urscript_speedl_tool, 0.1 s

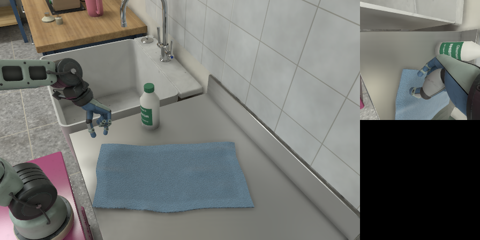R -239 651 655, 12 80 -59, 62 41 67, 19, tips 12 18 105, 13 61 105, 5 37 62, -8 34 56, -18 33 50. Camera 719, 2 67 74, 100 -3 0

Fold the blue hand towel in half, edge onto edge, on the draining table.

speedl(in_tool([-0.025, -0.006, 0.001, 0.08, 0.54, 1.29]), a=5)
rq_move(195)
set_thumb([0.000, 0.000, 0.000])
set_index([0.000, 0.000, 0.000])
set_middle([0.000, 0.000, 0.000])
set_ring([0.000, 0.000, 0.000])
set_little([0.000, 0.000, 0.000])
